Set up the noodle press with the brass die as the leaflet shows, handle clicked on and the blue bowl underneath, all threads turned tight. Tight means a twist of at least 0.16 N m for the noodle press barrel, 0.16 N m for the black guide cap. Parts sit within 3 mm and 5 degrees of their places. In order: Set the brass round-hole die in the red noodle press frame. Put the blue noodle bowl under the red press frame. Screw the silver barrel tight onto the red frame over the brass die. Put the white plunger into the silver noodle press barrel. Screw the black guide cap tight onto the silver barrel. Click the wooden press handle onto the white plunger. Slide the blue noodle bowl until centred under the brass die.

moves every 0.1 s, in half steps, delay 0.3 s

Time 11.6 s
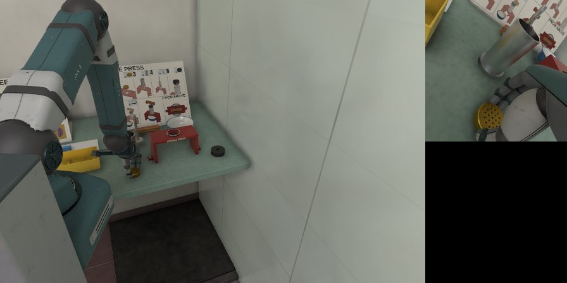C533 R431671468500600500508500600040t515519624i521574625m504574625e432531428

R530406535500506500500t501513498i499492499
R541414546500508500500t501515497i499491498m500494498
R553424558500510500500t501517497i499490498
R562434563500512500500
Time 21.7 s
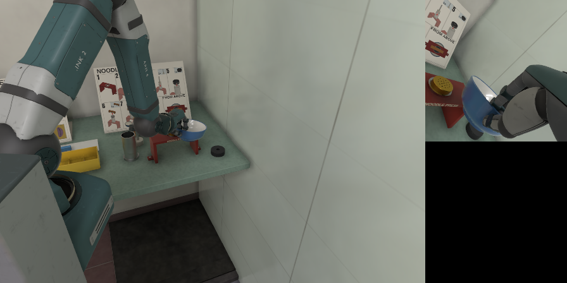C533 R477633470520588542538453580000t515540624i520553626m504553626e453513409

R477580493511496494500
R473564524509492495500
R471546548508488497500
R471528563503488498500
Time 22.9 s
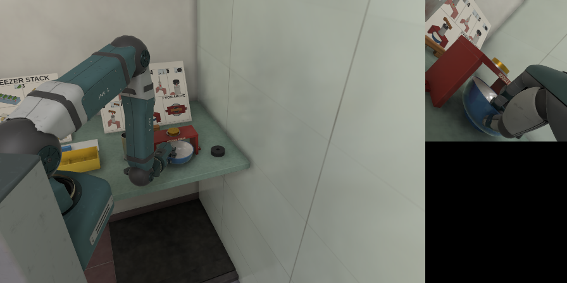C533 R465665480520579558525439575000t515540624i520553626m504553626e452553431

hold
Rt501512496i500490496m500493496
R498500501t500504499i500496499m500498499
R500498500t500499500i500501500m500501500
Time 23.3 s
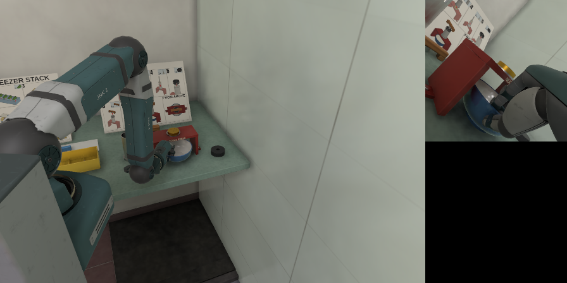C533 R464666483519579559524439575000t515540624i520553626m504553626e451553432

Rt500497500i499503500m500503500
Rt500495500i499505500m500505500
Rt500490500i500511499m501511499
R500496500t500492500i501508499m501509499
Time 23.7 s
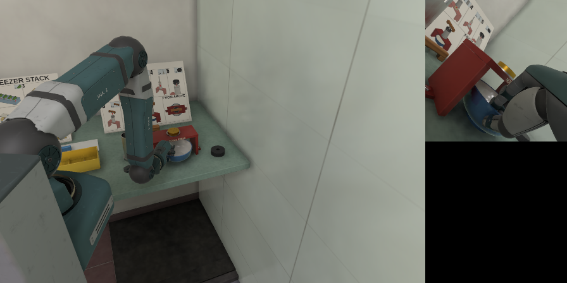C533 R464665483519579559524439575000t515539624i521555626m504554626e451553432

R499486498t500496500i501504499m500505499
R498474494
R492470481m500499500
R491470469
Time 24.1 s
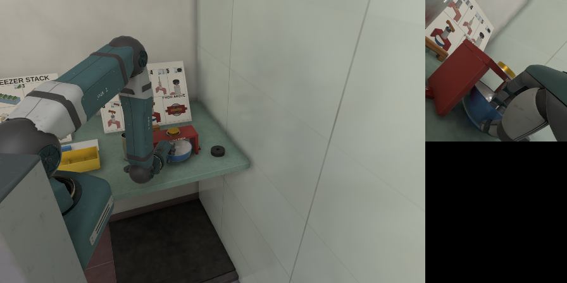C533 R464665483519579559524438575018t515531624i520563626m504563625e451553431

R489476466
R491484469
R494494482
R499498496
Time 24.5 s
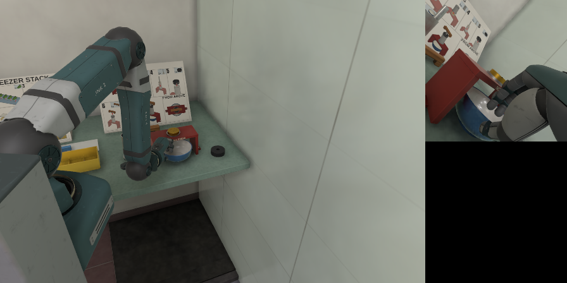C533 R462659479519579559524438575019t515530624i521564625m504564625e451547430

R500500500
hold
R499496498t500493500i500507500m500507500
R493482498497498500500t500482500i500519500m500519500
R486464498493496501500t500479500i500521500m500521500
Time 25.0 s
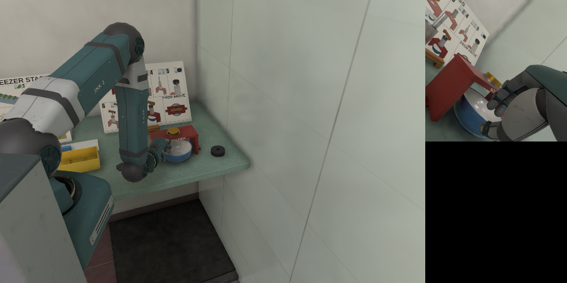C533 R461657474519579559524438575019t515530624i521564625m504563625e451545430

R468450497485492504500
R450444501478490507500
R443450509473486508500
R442460517469486506500
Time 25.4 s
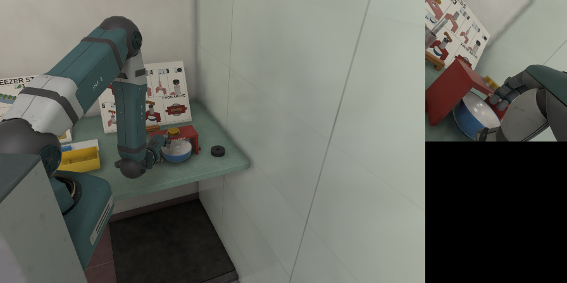C533 R459653474518580557523440577049t515516624i521579625m504579625e449540428

R444470523468486507500
R448476528468488507500
R450482534468488505500
R451488538468488505500
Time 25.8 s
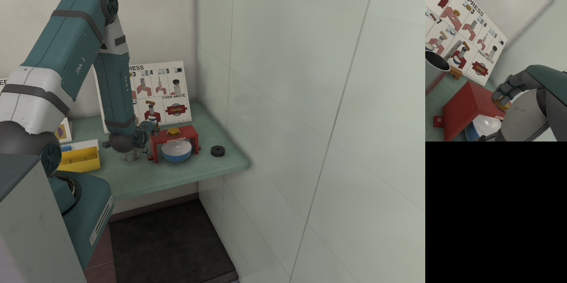C533 R448643475509591542518457589063t515508624i521586625m504586625e440520419

R450492544468488505500
R451494548470488503500
R459498542476490501500
R470502533483494501500
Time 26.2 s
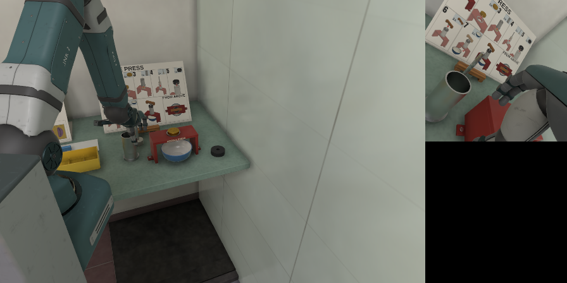C533 R437639481502598519511481598063t515508624i521586625m504586625e433511412

R484502518
R494502505
hold
R500500500500500500500
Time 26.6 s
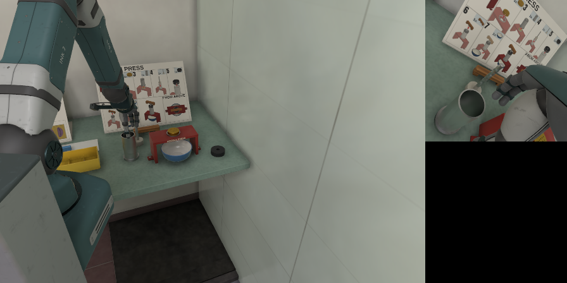C533 R428639490500600501504499600063t515508624i521586625m504586625e429512414

hold
hold
R486506511500498500500
R473514524500494500500
R474530522
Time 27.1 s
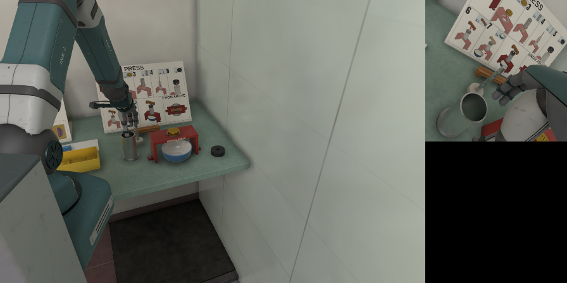C533 R427639491500600500504500600063t515508624i521586625m504586625e428512414

R482542516500496500500
R492544509
R497538502
R498522501503500500500
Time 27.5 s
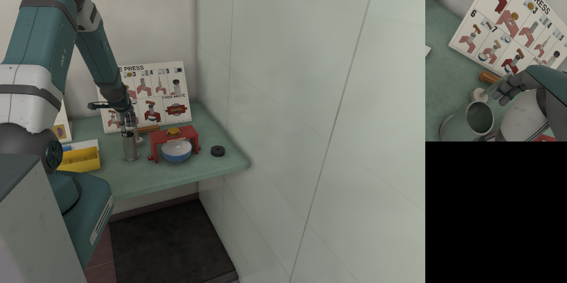C533 R423643494500600499501501600063t515508624i521586625m504586625e426516418

hold
R500500497
hold
Rt500506500i500494500m500495500
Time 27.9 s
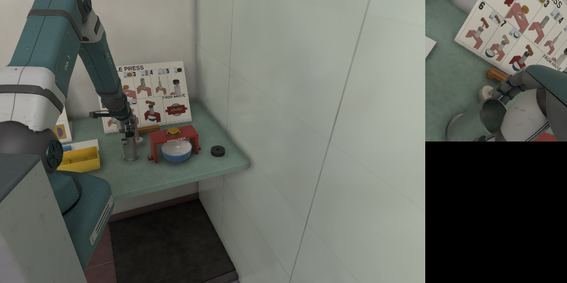C533 R422650496500600500500500600063t515508624i521586625m504586625e426522422

hold
Rt500506500m500495500
Rt500505500i500495500m500495500
Rt500499500i500495500m500495500
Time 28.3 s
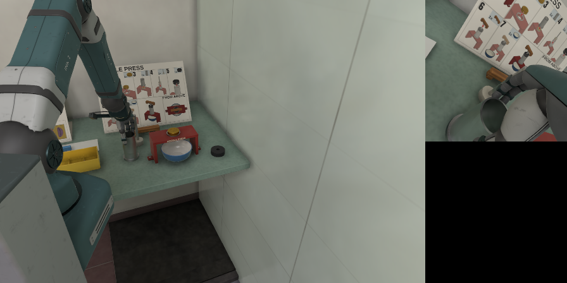C533 R422650495500600501500499600061t515509624i521585625m504585625e426522422

Rt500499500i500495500m500495500
Rt500501500i500499500m500501500
Rt501510500i500496500m500499500
Rt501518498i500492499m500497499
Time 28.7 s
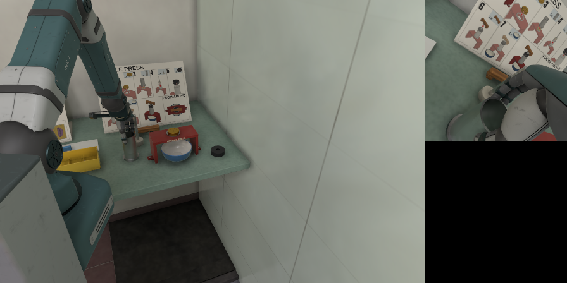C533 R422650495500600501500499600050t515513624i521578625m504578625e426522422

Rt501521497i500488498m500494499
hold
Rt501520496i499486497m500491498
Rm500492498
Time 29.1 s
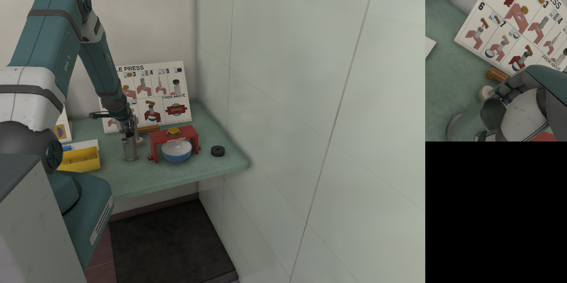C533 R422650495500600501500499600047t515515624i521577625m504578625e426522422

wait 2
R500478500
R503454500
R509424498500502500500
R519404495500504500500
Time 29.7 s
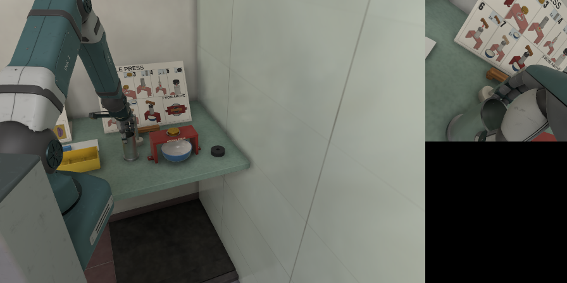C533 R422650495500600501500499600046t515515624i521576625m504577625e426522422

R534398499500506500500
R548404503500510500500
R565418508500512500500
R581434513500516500500
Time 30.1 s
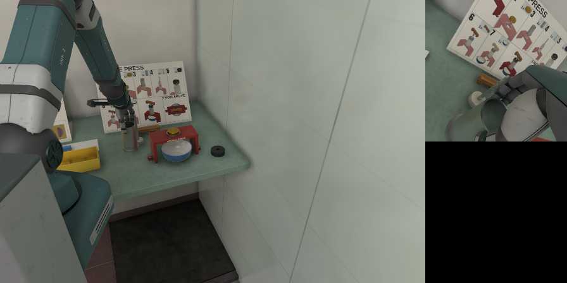C533 R424636495500600501501499600046t515515624i521576625m504577625e427512414

R593454519500518500500
R601472522500518500500
R604490523499518498500
R598502522500516500500
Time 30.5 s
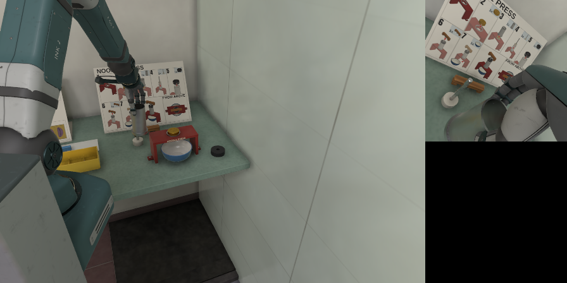C533 R437618497500600501511499599046t515515624i521576625m504577625e432504405

R579510517500512500500
R555512513500508500500
R528506506502504499500
hold
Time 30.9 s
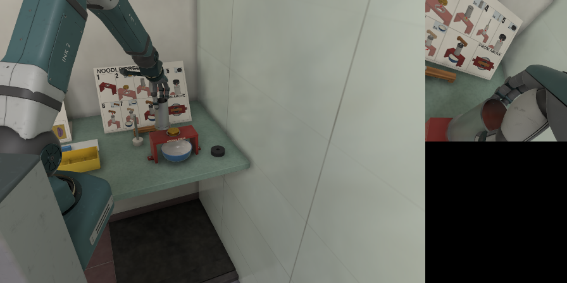C533 R459616502500600500524500597046t515515624i521576625m504577625e439507407

hold
hold
R502498499
hold
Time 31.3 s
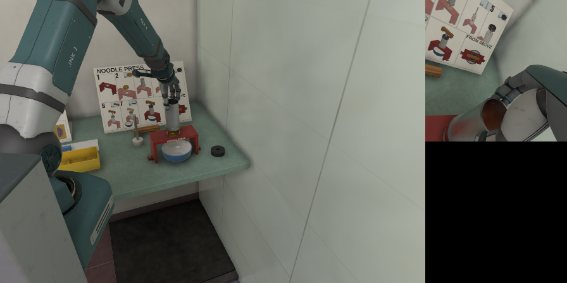C533 R466618504500600500528500596046t515515624i521576625m504577625e442509409

hold
R500496497
hold
R502496499
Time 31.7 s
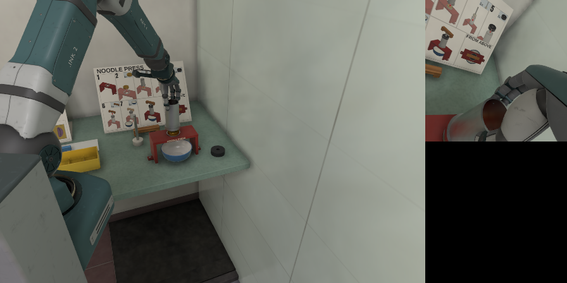C533 R466618503500600500528500596046t515515624i521576625m504577625e443509409

hold
hold
R500504500
R500512500
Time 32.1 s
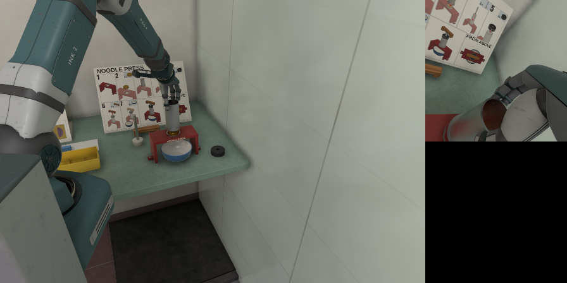C533 R466618503500600500528500596046t515515624i521576625m504577625e443509409

R500518500
R502518499
R502516499
R500514497
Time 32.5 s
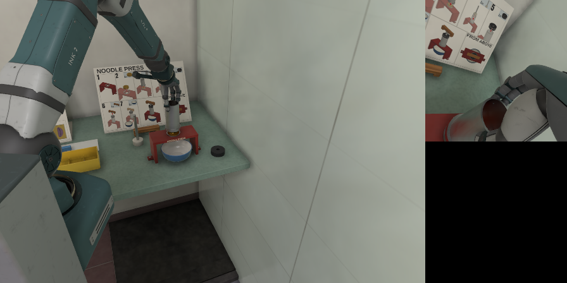C533 R466620503500600500528500596046t515515624i521576625m504577625e443510410

R499508498
hold
hold
R504494502t500516498i500490499m500495499
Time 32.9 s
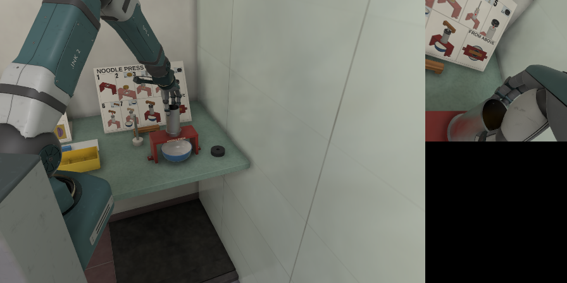C533 R466624503500600500528500596046t515515624i521576625m504577625e443512412

R502490509t500505500i500497500m500498500
R488490524500498500500t500499500i500501500m500501500
R474492541500494500500t500498500i500504500m500504500
R476496554500494500500t500499499i500508500m500507500
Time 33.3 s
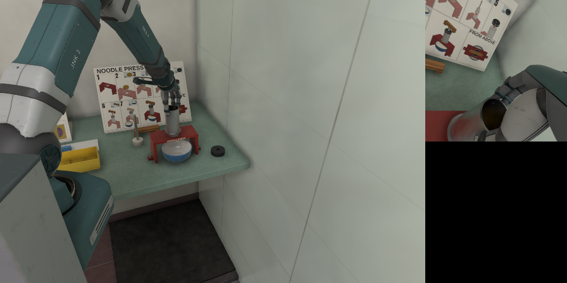C533 R466624503500600500528500596047t516515624i521576625m504577625e443512412

R490500559500496500500t500500499i500509500m500509500
R511500553t497503500
R528500542500502500500i500504500
R540500525500506500500t493504500
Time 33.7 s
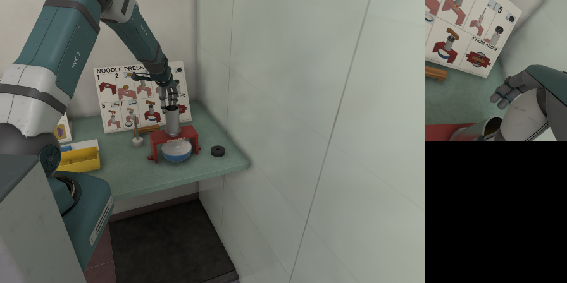C533 R462623510500600500525500597060t518504624i521579625m504580625e442515415

R550502509500506500500t489504500
R549502487502506499500t488500500
R539504469500506500500t490496500
R524504456500506500500t494493500
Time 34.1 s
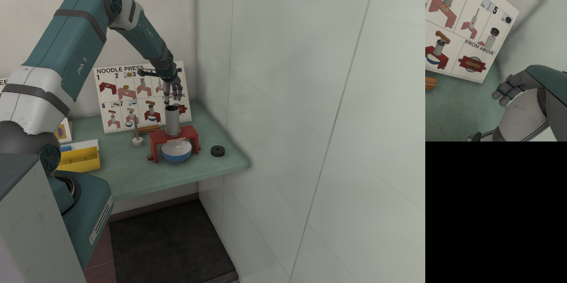C533 R467623520500600500527500596062t523509624i521586625m504586625e444522420

R507502451t497492500
R490502452t500491500
R474502457500498500500t503492500
R459502474498494501500t505494500
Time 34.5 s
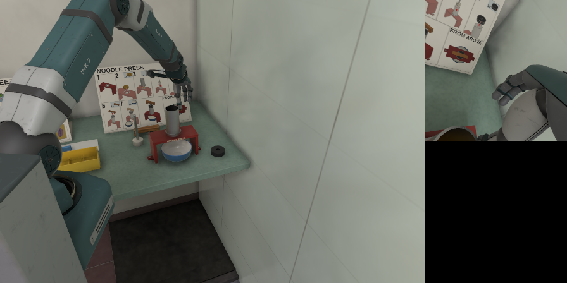C533 R476623515500600500532500595058t510513624i521586625m504586625e448520417

R451502490498492501500t507496500
R453502511500492500500t508500500
R458502528500492500500t508503500
R471500541500494500500t505506500
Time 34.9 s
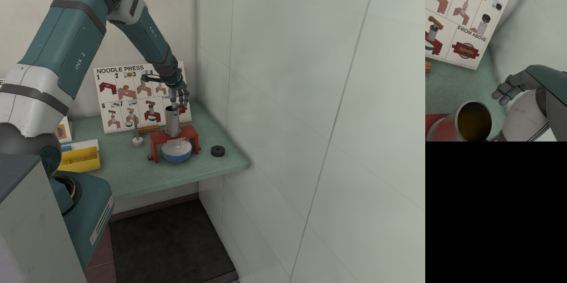C533 R471623506500600500530500595067t508503624i521586625m504586625e445514413

R488500550500496500500t503507500
R510502548t500507500
R526500540500502500500t497507500
R540500525500506500500
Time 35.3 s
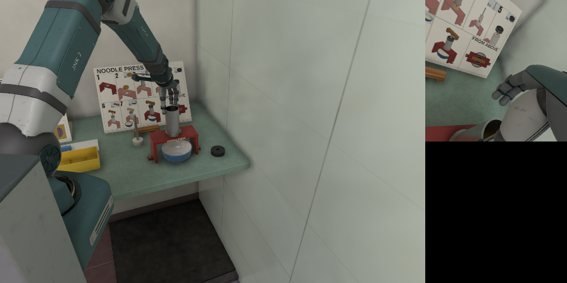C533 R462624511500600500525500597070t518501624i521586625m504586625e442516416

R549502507500508500500t492504500
R549502487500508500500t491500500
R541502471t490496500
R524502459499496493500t492492500
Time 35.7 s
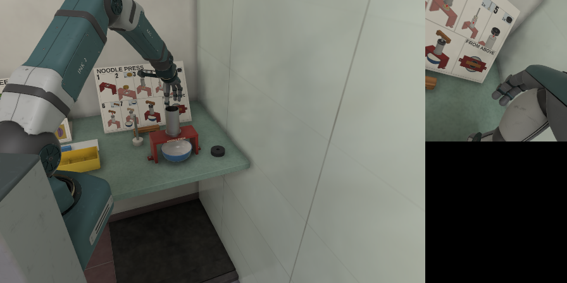C533 R467624520500600500526500596061t523510624i521586625m504586625e444522420

R502502453499486488500t495490500
R480502452499480486500t498488501
R464502457499476486500t502489501
R456502466498474484500t506491501
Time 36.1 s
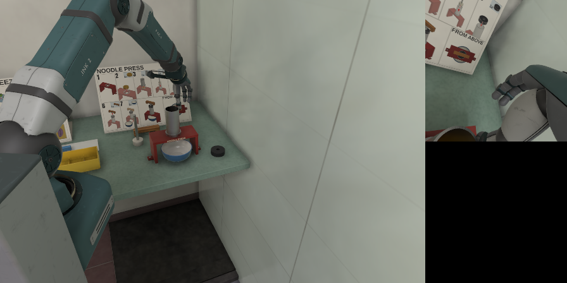C533 R476623515502600500529499596055t512516624i521586625m504586625e447520418

R457500478498474484500t508496500
R473502485498476484500t507499500
R486504488496476482500t503504500
R491504489498476481500t501505500
